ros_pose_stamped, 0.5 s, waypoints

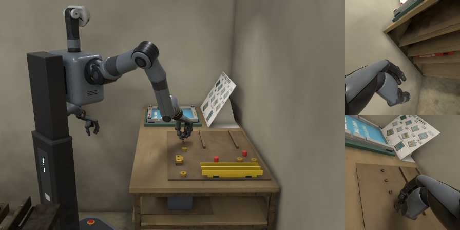R 402 -427 930, 0 0 -100, 99 -13 0, 13, tips 17 31 123, 25 60 124, 6 62 124, -13 41 57. L 290 261 788, 1 0 -100, -100 0 -1, 30, tips 17 -24 124, 26 -70 125, 6 -70 125, -13 -41 66. Base. Camera -865 -1546 1597, 69 65 -31, 69 -72 1
right_pose: {position: {x: 0.4020, y: -0.4270, z: 0.9295}, orientation: {x: 0.753, y: 0.658, z: -0.001, w: 0.001}}
right_gripper: {position: 0.0133}
right_thumb: {thumb_x: 0.0173, thumb_y: 0.0311, thumb_z: 0.1227}
right_index: {index_x: 0.0247, index_y: 0.0596, index_z: 0.1241}
right_middle: {middle_x: 0.0056, middle_y: 0.0621, middle_z: 0.1241}
right_ring: {ring_x: -0.0134, ring_y: 0.0415, ring_z: 0.0574}
left_pose: {position: {x: 0.2900, y: 0.2609, z: 0.7879}, orientation: {x: -0.707, y: 0.707, z: -0.002, w: 0.002}}
left_gripper: {position: 0.0298}
left_thumb: {thumb_x: 0.0165, thumb_y: -0.0237, thumb_z: 0.1238}
left_index: {index_x: 0.0256, index_y: -0.0701, index_z: 0.1249}
left_middle: {middle_x: 0.0056, middle_y: -0.0699, middle_z: 0.1249}
left_ring: {ring_x: -0.0131, ring_y: -0.0406, ring_z: 0.0665}
base: {forward: 0.0000, left: 0.0000, turn_left: 0.000}

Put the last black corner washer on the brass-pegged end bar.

right_pose: {position: {x: 0.4971, y: -0.3821, z: 0.9723}, orientation: {x: 0.754, y: 0.657, z: 0.003, w: 0.003}}
right_gripper: {position: 0.0000}
right_thumb: {thumb_x: 0.0176, thumb_y: 0.0382, thumb_z: 0.1213}
right_index: {index_x: 0.0247, index_y: 0.0573, index_z: 0.1237}
right_middle: {middle_x: 0.0056, middle_y: 0.0582, middle_z: 0.1226}
right_ring: {ring_x: -0.0134, ring_y: 0.0423, ring_z: 0.0567}
left_pose: {position: {x: 0.2900, y: 0.2612, z: 0.7877}, orientation: {x: -0.707, y: 0.707, z: -0.002, w: 0.002}}
left_gripper: {position: 0.0300}
left_thumb: {thumb_x: 0.0166, thumb_y: -0.0235, thumb_z: 0.1238}
left_index: {index_x: 0.0255, index_y: -0.0701, index_z: 0.1249}
left_middle: {middle_x: 0.0056, middle_y: -0.0698, middle_z: 0.1244}
left_ring: {ring_x: -0.0134, ring_y: -0.0407, ring_z: 0.0660}
